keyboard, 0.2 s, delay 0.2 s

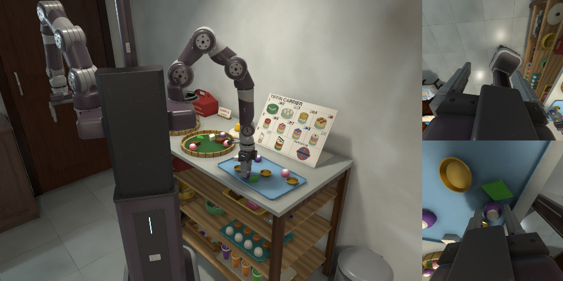R 143 757 1243, -1 100 0, -42 0 -91, 50. L -717 520 1405, 0 100 0, 90 0 44, 94. Base. Camera 790, -1 43 90, 100 3 0

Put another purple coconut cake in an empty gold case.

R> x14
